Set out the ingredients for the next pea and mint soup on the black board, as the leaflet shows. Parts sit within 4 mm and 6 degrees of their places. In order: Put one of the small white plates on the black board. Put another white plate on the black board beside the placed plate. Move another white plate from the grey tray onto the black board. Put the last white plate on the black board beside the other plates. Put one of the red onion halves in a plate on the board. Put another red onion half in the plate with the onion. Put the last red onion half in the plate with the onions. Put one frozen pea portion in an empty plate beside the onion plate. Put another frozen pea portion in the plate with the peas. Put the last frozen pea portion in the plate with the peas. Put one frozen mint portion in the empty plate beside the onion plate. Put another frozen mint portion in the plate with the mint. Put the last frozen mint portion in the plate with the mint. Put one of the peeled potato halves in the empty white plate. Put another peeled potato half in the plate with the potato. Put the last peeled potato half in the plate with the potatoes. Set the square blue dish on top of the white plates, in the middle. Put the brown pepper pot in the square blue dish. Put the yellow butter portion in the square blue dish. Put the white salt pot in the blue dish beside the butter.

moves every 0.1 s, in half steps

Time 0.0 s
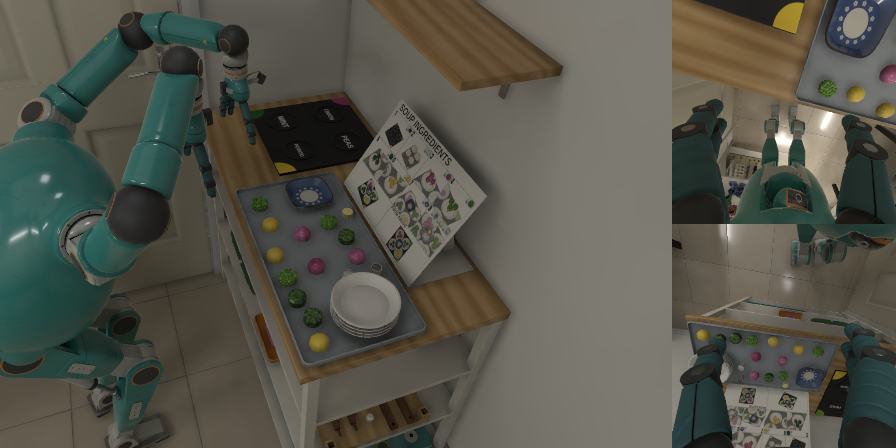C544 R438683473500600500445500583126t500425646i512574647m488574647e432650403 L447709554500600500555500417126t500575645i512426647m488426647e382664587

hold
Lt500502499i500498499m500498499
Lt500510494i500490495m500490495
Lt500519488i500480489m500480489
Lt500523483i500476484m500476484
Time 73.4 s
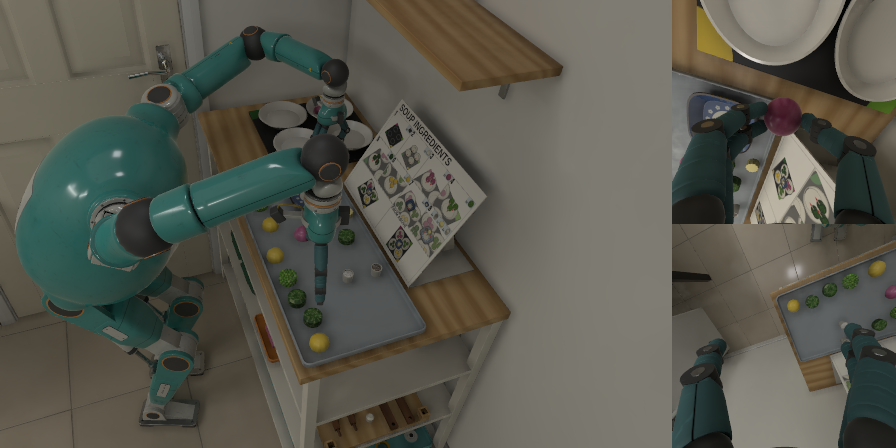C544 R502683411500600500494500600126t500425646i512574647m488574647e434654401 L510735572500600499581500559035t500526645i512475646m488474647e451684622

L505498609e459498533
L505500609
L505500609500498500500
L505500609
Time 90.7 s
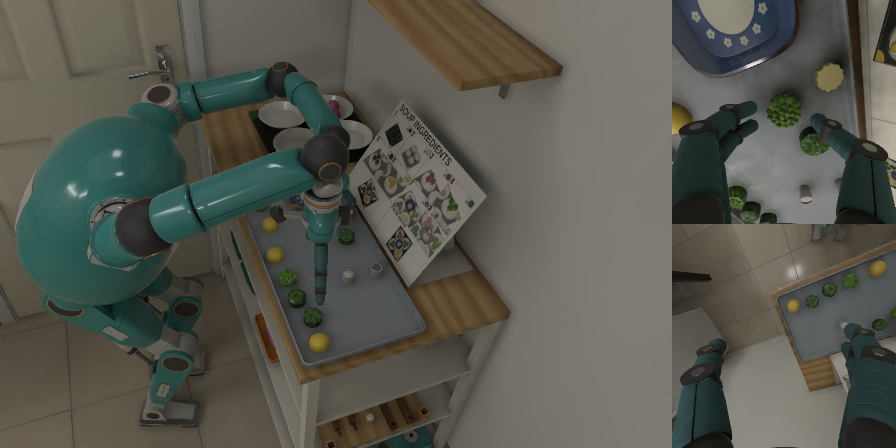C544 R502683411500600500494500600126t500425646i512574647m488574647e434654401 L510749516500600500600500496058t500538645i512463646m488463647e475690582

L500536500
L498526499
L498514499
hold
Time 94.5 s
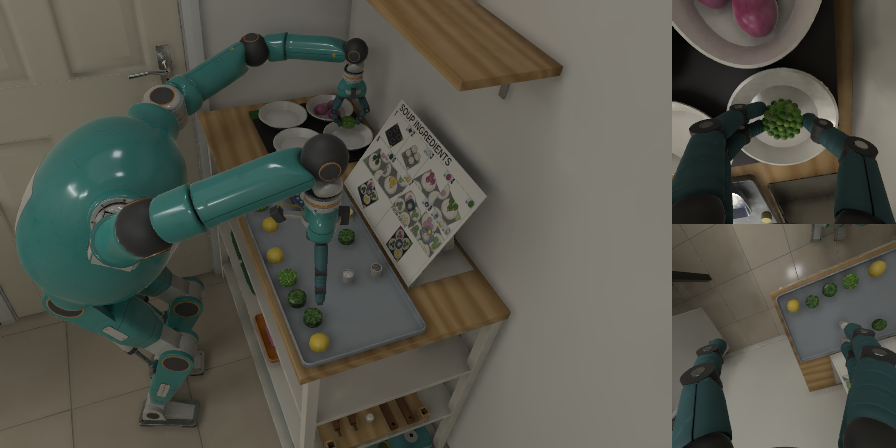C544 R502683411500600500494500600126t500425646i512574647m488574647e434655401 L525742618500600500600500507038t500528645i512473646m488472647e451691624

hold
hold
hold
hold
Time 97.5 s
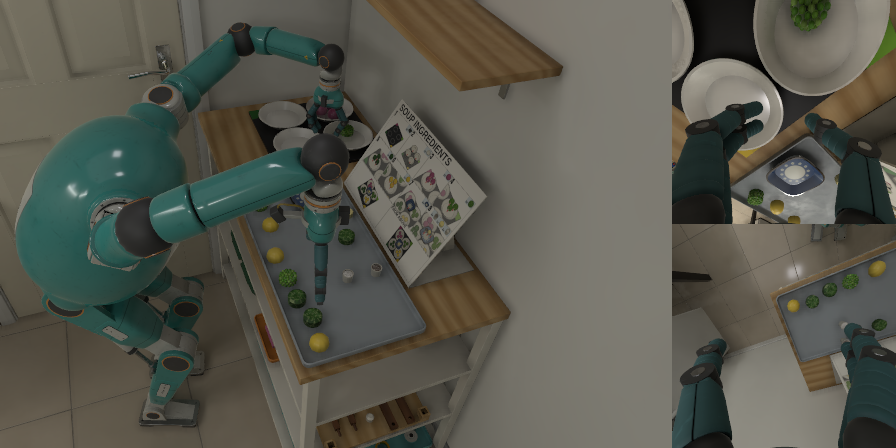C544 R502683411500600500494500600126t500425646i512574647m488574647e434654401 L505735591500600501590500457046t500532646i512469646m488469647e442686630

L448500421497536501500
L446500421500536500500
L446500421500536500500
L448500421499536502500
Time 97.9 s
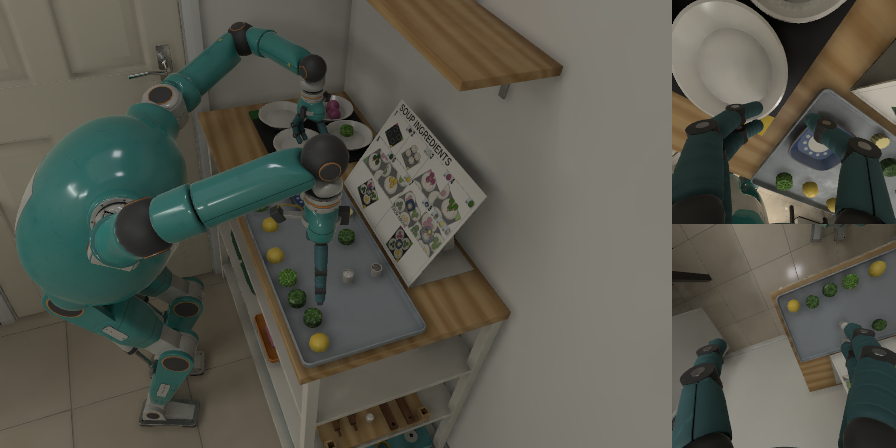C544 R502683411500600500494500600126t500425646i512574647m488574647e434654401 L495735576501600501578500437046t500532645i512469646m488469647e443685629

L446500421499538502500e518492485
L446500421497538501500e522488478
L446498421497536501500e525488475
L446498421499536502500
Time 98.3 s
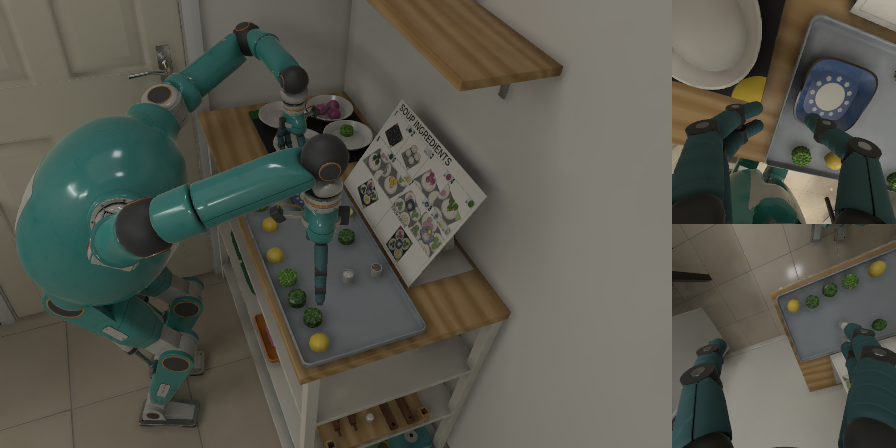C544 R502683411500600500494500600126t500425646i512574647m488574647e434654401 L482735558500600500555500417046t500532645i512469646m488469647e447683625

L446500421500536500500
L446500421498536499500
L446502421499538502500
L448504421499538502500
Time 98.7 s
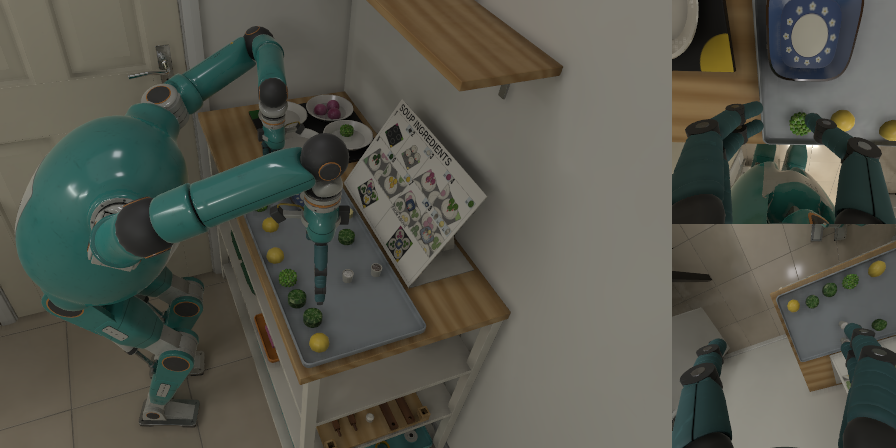C544 R502683411500600500494500600126t500425646i512574647m488574647e434655401 L470735541500600501530501405046t500532646i512469646m488469647e456681616

L452512429499534502500e542494444
L457520439498530499500e535496446
L474530459498524499500e527508465
L487534481499518502500e517514480
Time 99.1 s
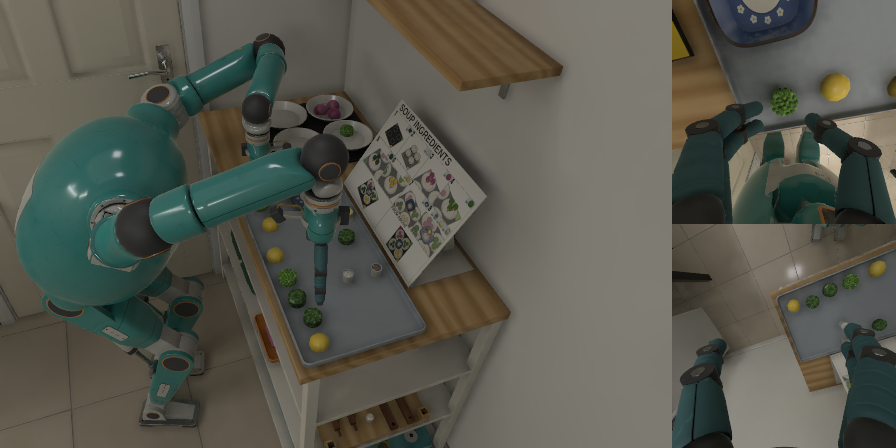C544 R502683411500600500494500600126t500425646i512574647m488574647e434655401 L462740530500600500510500400046t500532646i512469646m488469647e464681605

L497524495499510502500e508514494
hold
L500500500
hold
L500504500t500504500i500496500m500496500
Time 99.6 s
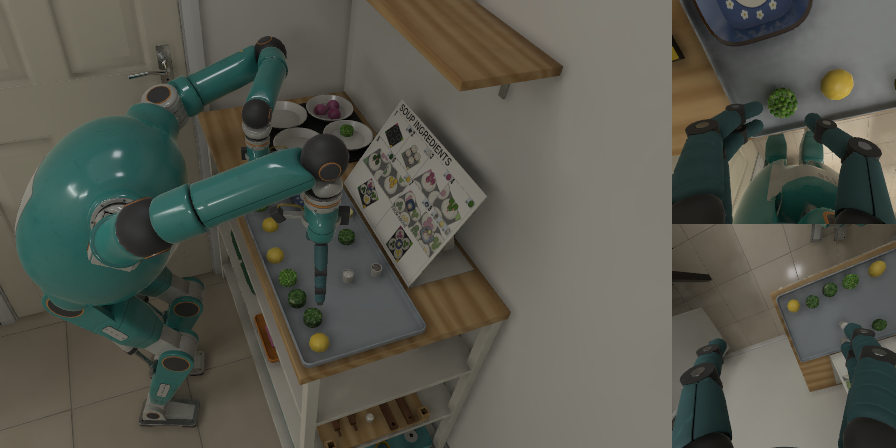C544 R502683411500600500494500600126t500425646i512574647m488574647e434655401 L462742530500600500507500400046t500532645i512469646m488469647e465683605

L499518502t500507500i500493500m500493500
L501534504
L501544503
L499546502501500498500
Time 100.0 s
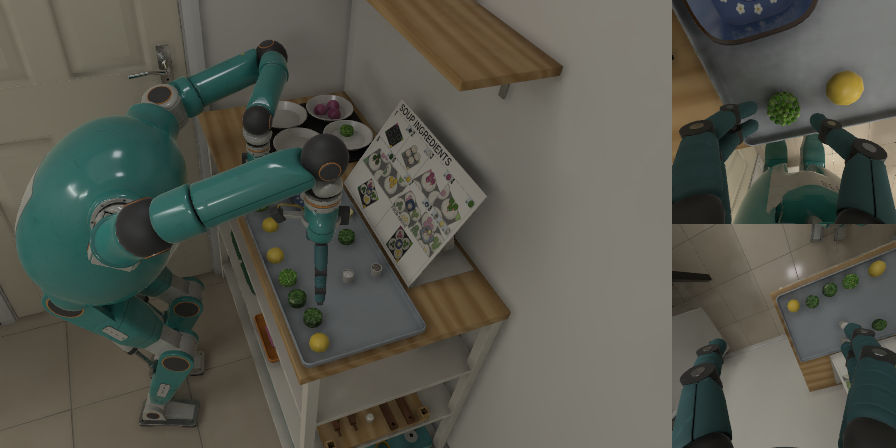C544 R502683411500600500494500600126t500425646i512574647m488574647e434655401 L462748531499600500507500400058t500538645i512463646m488463647e466687605

L500538500
L500528500
L500514500
hold
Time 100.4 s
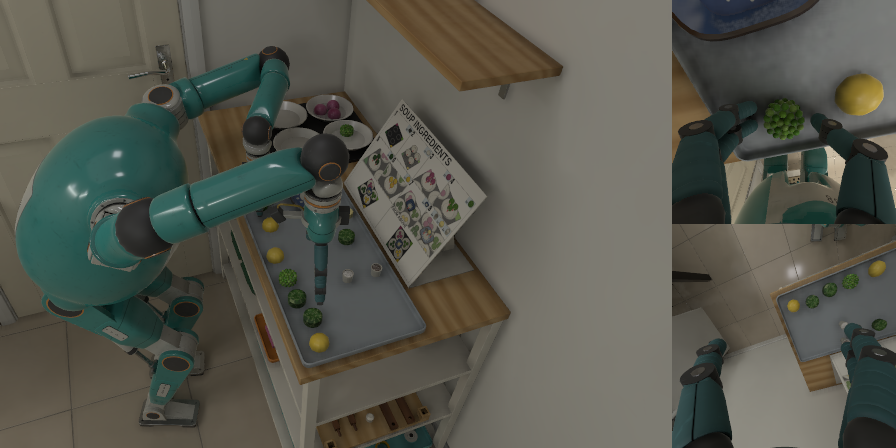C544 R502683411500600500494500600126t500425646i512574647m488574647e434655401 L462754531500600500507500400059t500539645i512462646m488462647e467690605

hold
Lt500496500i500504500m500504500
Lt500488500i500512500m500512500
Lt500488500m500512500
Lt500498500i500501500m500502500
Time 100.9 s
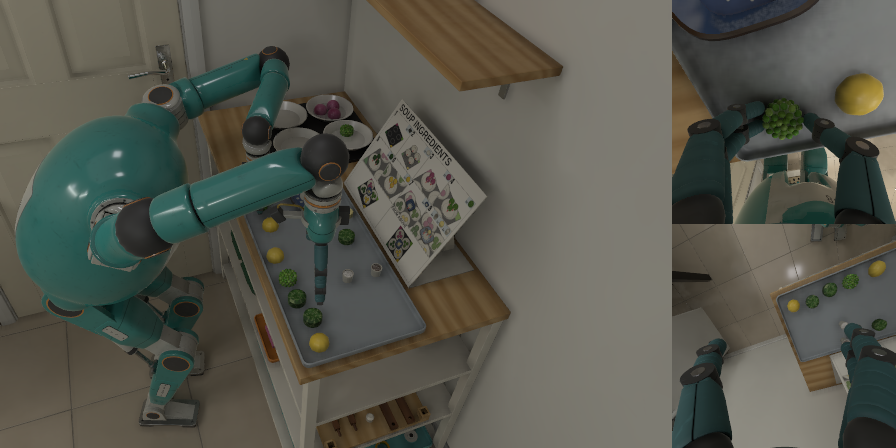C544 R502683411500600500494500600126t500425646i512574647m488574647e434655401 L462755531500600500507500400040t500529646i512472647m488472647e467690605

Lt500495499i500504499m500504499
Lt500493498i500505499m500506498
L500496500t500492498
L500474500
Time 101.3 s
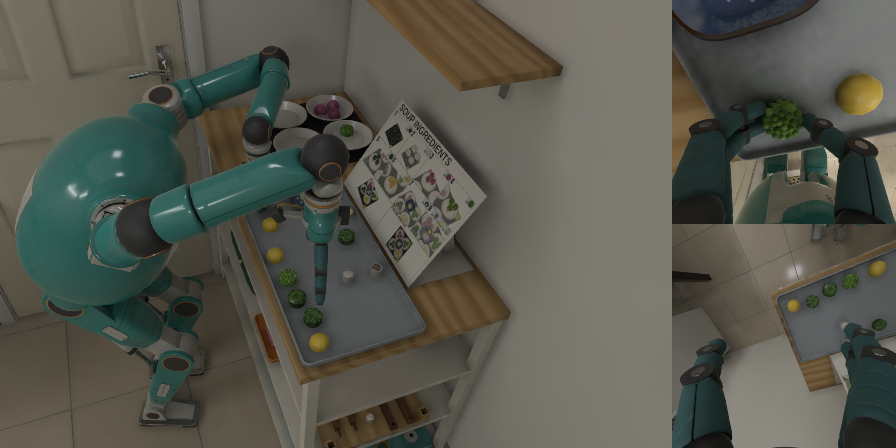C544 R502683411500600500494500600126t500425646i512574647m488574647e434655401 L462754531500600500507500400038t500528645i512473646m488472646e467690605

L501448503500502500500e488466504
L511426512500508500500e478458514
L523418527500512500500e470462528
L543436548500512500500
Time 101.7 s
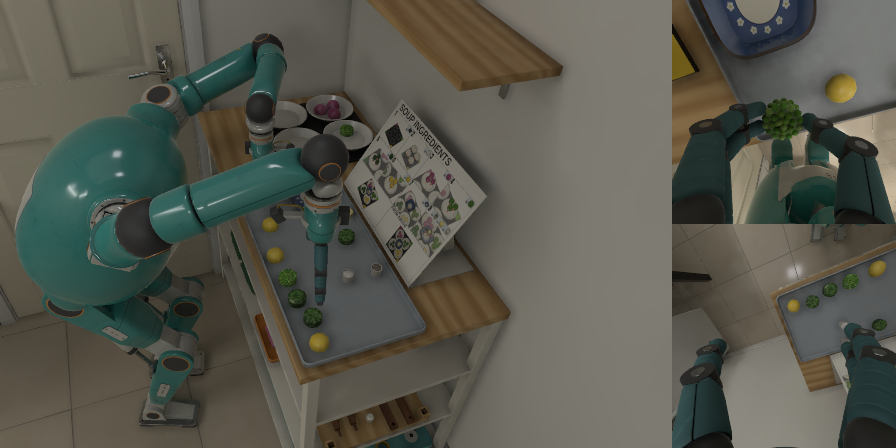C544 R502683411500600500494500600126t500425646i512574647m488574647e434655401 L466738534501600500501500400038t500528645i512473646m488472646e462683608

L559462568500514500500
L566484579500514500500
L569496582500514500500
L570500580502514501500
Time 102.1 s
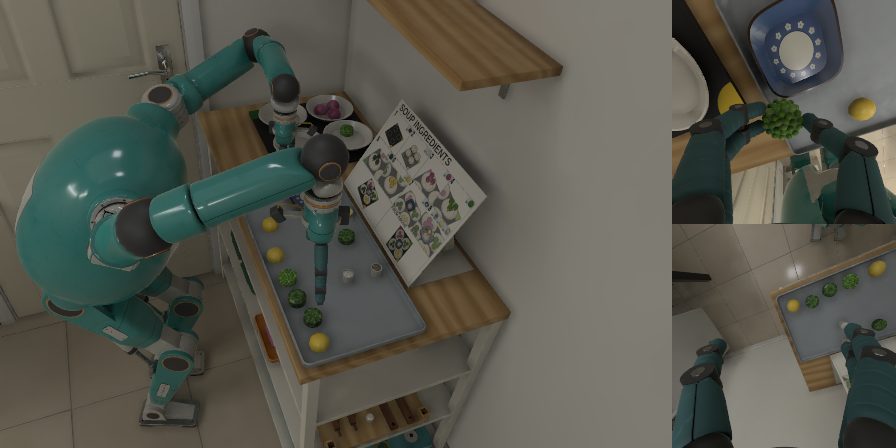C544 R502683411500600500494500600126t500425646i512574647m488574647e434654401 L480735551500600499491499400038t500528645i512473646m488472646e454685619

L570500580502514501500
L570500580501514498500
L567502582501514498500e478506520
L568500580501514498500e485500512
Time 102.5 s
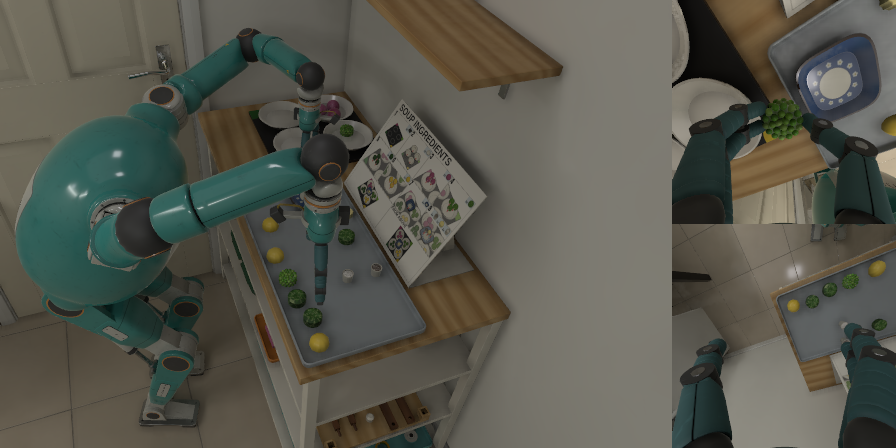C544 R502683411500600500494500600126t500425646i512574647m488574647e434655401 L493735566500600499482499402038t500528645i512473646m488472646e449687625

L570500580503514499500
L568500580502514501500
L568502580500514500500
L568500580501514498500
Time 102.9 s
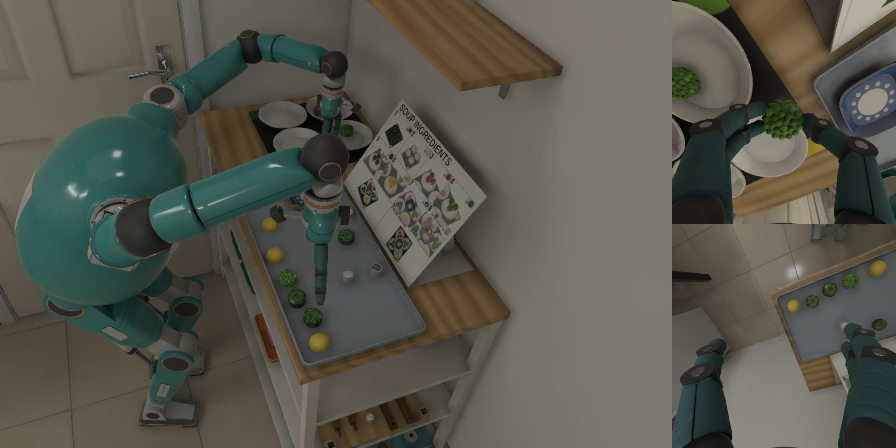C544 R502683411500600500494500600126t500425646i512574647m488574647e434654401 L511735585500600499471499404038t500528645i512473646m488472646e449689626

L568500580503514499500
L569502578503514499500
L567506577500514500500
L559514568500512500500
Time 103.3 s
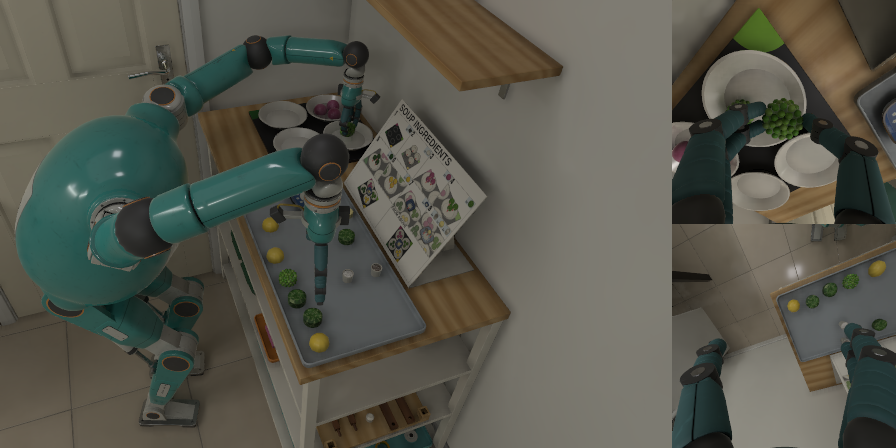C544 R502683411500600500494500600126t500425646i512574647m488574647e434654401 L525736601499600499462499408038t500528645i512473646m488472646e454691622

L549522556503512499500
L531530534503510499500
L516534516501506498500
L505522504
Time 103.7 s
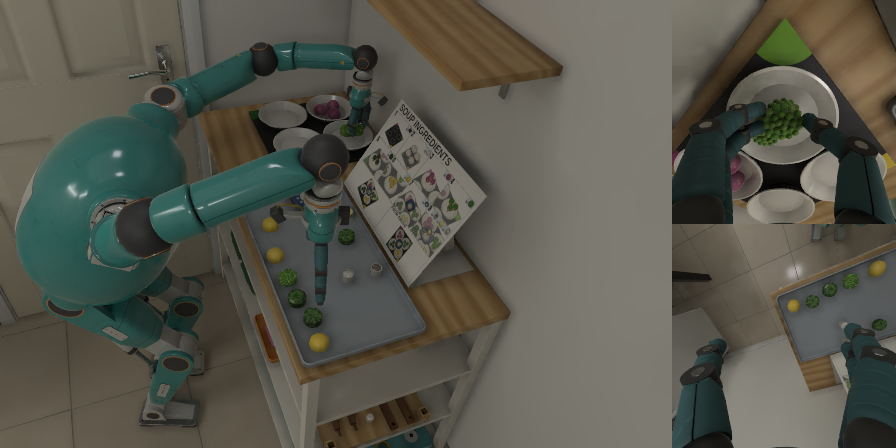C544 R502683411500600500494500600126t500425646i512574647m488574647e434654401 L531742608500600499456499410038t500528645i512473646m488472646e458694618

hold
L500500500
L500500500
L500502500
L503518499
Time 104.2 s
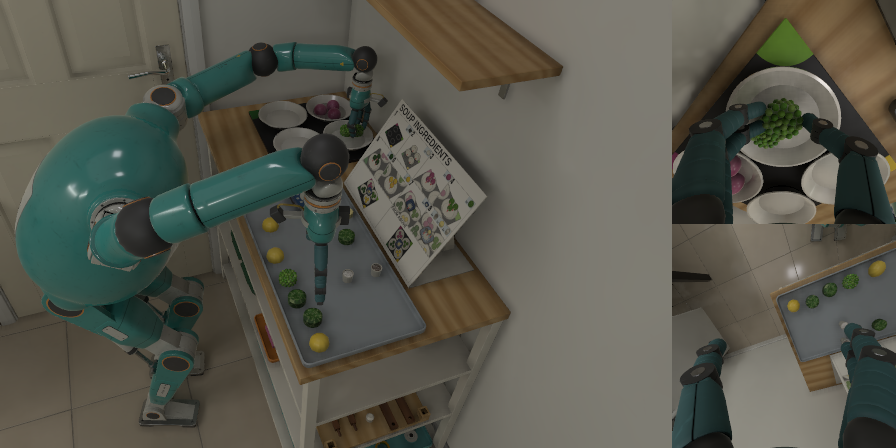C544 R502683411500600500494500600126t500425646i512574647m488574647e434654401 L531742608500600500456500410038t500528645i512473646m488472646e458695618

L503534497
L503536497
L501528498
L500516500
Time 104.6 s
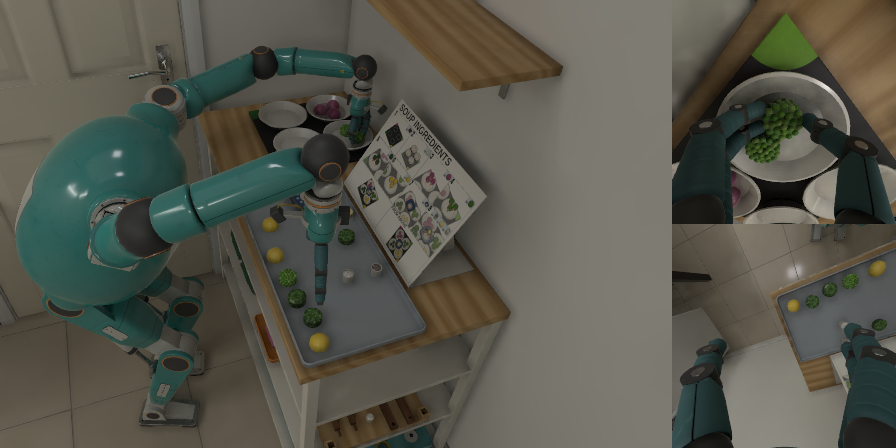C544 R502683411500600500494500600126t500425646i512574647m488574647e434654401 L532749607500600500456500410038t500528645i512473646m488472646e458698619

L500506500
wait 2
Lt500496499m500504499
Lt500499500i500501500m500501500
Lt500501500i500499500m500499500
Lt500502500i500498500m500498500
Lt500503500i500497500m500497500
